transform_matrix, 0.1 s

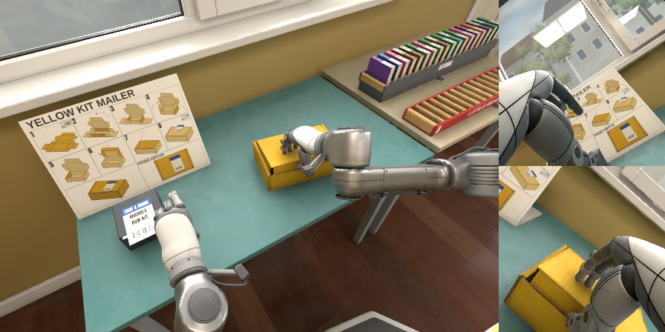R 610 78 100, 25 4 -97, 96 14 26, 46, tips 14 21 134, 25 83 135, 7 84 135, -12 84 131. L 513 404 153, 78 6 -62, -61 -9 -78, 36, tips 13 -16 134, 17 -90 135, 6 -47 80, -11 -43 72. Base. Camera 157 329 649, 64 -17 -75, -32 -94 -7
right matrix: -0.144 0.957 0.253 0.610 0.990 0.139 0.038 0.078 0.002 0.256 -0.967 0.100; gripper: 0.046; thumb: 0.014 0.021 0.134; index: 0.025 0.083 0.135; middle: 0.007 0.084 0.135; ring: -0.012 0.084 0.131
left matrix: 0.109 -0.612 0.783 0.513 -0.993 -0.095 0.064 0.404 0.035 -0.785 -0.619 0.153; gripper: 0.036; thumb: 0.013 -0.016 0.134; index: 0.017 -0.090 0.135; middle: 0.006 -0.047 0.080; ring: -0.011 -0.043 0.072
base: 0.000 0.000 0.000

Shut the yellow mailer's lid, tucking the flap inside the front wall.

right matrix: -0.109 0.989 0.104 0.603 0.994 0.108 0.014 0.078 0.003 0.105 -0.995 0.092; gripper: 0.047; thumb: 0.014 0.018 0.134; index: 0.025 0.080 0.135; middle: 0.007 0.083 0.135; ring: -0.012 0.085 0.131
left matrix: 0.135 -0.598 0.790 0.488 -0.991 -0.093 0.098 0.447 0.015 -0.796 -0.606 0.143; gripper: 0.024; thumb: 0.014 -0.024 0.134; index: 0.016 -0.080 0.135; ring: -0.010 -0.043 0.072
base: 0.000 0.000 0.001
